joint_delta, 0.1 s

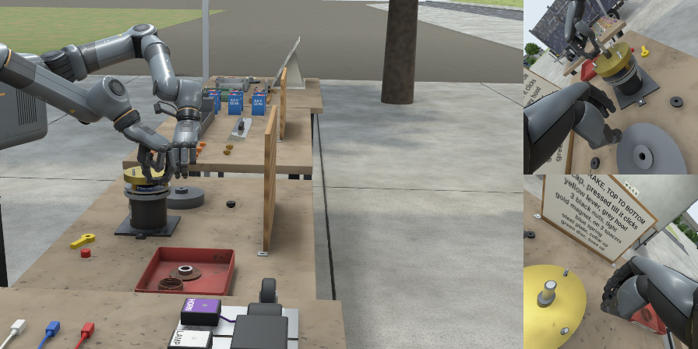R joints 113 58 -116 111 68 -40 77, 628 -65 157, 1 1 -100, 97 24 1, 16, tips 16 28 124, 25 60 125, 6 60 124, -14 43 56. L joints 94 81 -99 116 113 -35 -21, 554 162 110, 0 0 -100, -46 89 0, 33, tips 17 -22 123, 26 -72 124, 6 -71 125, -13 -40 67. Torso joints 542. Base. Camera 1490 -1343 591, -40 87 -27, 91 42 1

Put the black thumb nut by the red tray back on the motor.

R549531522575527428548485t503524493i499487495m500491496r500500500 L500500500500499501501500t500500500i500499500m500500500r500500500 B500500500
